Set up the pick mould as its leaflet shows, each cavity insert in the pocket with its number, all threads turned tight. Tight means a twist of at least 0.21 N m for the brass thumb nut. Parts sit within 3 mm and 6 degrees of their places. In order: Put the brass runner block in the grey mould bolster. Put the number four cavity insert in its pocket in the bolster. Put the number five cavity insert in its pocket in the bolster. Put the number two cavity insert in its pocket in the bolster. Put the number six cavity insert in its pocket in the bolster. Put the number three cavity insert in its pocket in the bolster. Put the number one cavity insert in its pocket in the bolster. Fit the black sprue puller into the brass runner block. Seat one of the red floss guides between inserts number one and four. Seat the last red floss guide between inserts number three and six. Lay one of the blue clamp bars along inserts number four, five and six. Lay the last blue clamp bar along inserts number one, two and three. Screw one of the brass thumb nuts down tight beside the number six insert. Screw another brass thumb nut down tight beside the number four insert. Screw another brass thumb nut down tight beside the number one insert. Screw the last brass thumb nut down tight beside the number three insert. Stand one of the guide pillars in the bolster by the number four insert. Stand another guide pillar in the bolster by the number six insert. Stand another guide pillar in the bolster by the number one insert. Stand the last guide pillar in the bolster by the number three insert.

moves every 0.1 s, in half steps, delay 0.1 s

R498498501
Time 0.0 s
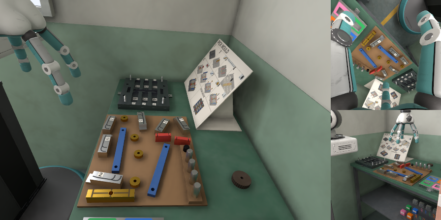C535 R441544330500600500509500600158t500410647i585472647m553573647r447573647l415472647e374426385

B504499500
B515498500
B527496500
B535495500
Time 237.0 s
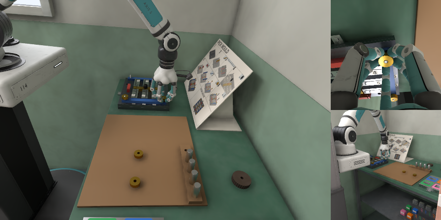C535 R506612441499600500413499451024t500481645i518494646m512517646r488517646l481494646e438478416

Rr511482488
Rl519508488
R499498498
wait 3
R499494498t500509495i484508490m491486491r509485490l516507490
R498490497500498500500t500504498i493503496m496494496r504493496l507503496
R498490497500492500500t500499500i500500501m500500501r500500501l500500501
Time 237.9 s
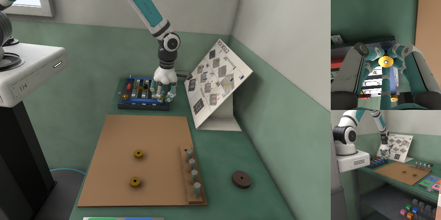C535 R506612441499600500413499451024t500481645i518494646m512517646r488517646l481494646e438478416

R499490498499484498500i501500500m501500500r500501500l499500500
R497492500500464500500m501500500
R496496498500444500500t500499500i501500499m501500499r500500499l500500499
R498498497502422499500t500498500i502499499m501501499r499501499l499500499
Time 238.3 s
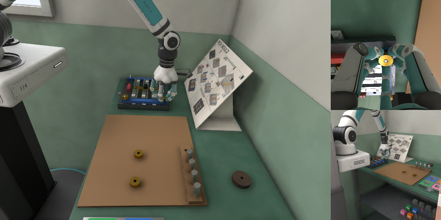C535 R506611441499600500421499439028t500480645i519494646m513518647r486519647l479493647e437477416

R496498498502404499500t500497500i503499500m501502500r499502499l498500499
R496498498500396500500i502499500m501502500l498500499
R497500500500394500500t500499500r500501500
R499500498501394502500t500499500i502499500l499499500
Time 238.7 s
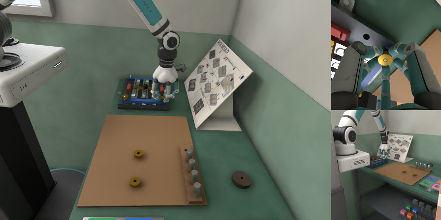C535 R506611441500600500476500403032t500477646i522493646m514519646r485520646l477493646e437477416

R499498498501396502500t500498501i503499501m501501501l499499501
R499498498500396500500r500501501l499499501
R497498500502396499500t500498501r499501501
R496498498502394499500
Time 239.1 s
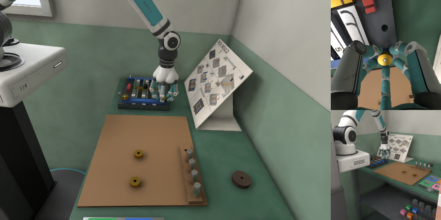C535 R506611441499600500552500415035t500475646i524492646m515521647r485521646l476492646e437477416

R498496497500394500500i501500500m500501500
R499496498500396500500
R499498498500396500500
R499498498500396500500
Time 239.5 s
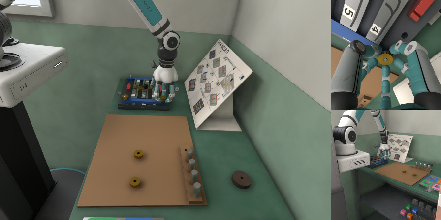C535 R506611441500600500597500477036t500474647i525492647m515521647r484521647l475492646e437477416

R497498500501394502500
R497498500503394500500
R498498497502396499500
R498498497500396500500
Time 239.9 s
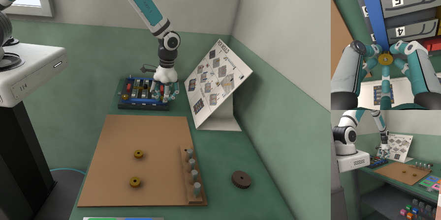C535 R506611441499600500585501553037t500474647i525492647m515522647r484521647l475492646e437477416

R499498498500396500500
R499498498502394499500
R499496498502394499500
R497496500500396500500
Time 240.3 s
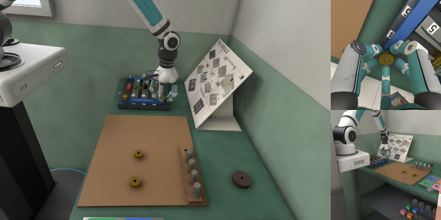C535 R506611441499600500522500597037t500474647i525492647m515522647r484521647l475492646e437477416

R497498500500396500500
R497498500500396500500
R499498498502396499500
R499498498502394499500
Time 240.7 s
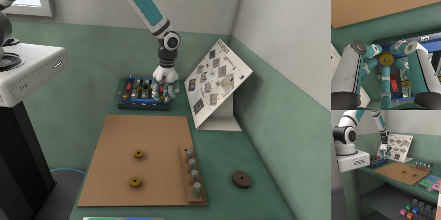C535 R506611441499600500447500585037t500474647i525492647m515522647r484521647l475492646e437477416

R498498497500394500500
R496498498500396500500
R497498500502408499500
R499496498502424499500
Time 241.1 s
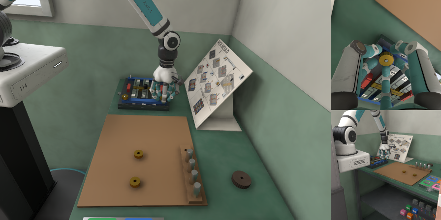C535 R506611441499600500402499522037t500474647i525492647m515522647r484521647l475492646e437477416

R499498498500452500500
R499498498500480500500
hold
hold
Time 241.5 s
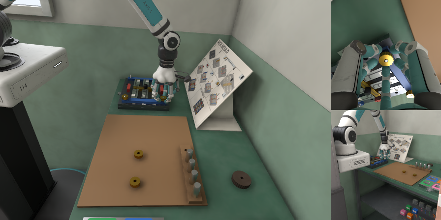C535 R506611441499600500401499484037t500474647i525492647m515522647r484521647l475492646e437477416

hold
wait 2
R496500498
hold
R499500498
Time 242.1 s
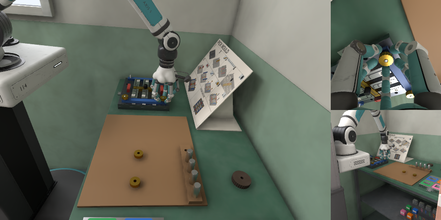C535 R506611441499600500401499484037t500474647i525492647m515522647r484521647l475492646e437477416

hold
hold
R496498498500502500500t500502500i497501500m499497500r501498500l502501500
Rt500505500i495502500m497495500r503496500l504502500
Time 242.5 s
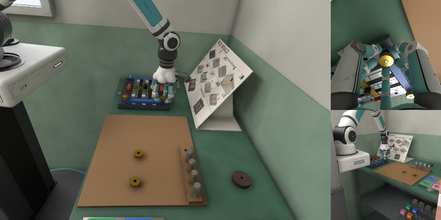C535 R506612441499600500401499484037t500474647i525492647m515522647r484521647l475492646e437477416

R497498500500506500500t500505500l504502500
R499496498500516500500t500504500i495501500m497496500r503496500l505501500
R499498498500536500500t500503499i495501498m497496498r503496498l504501498
R499498498500556500500t500507496i490503495m493491494r506491495l510503495
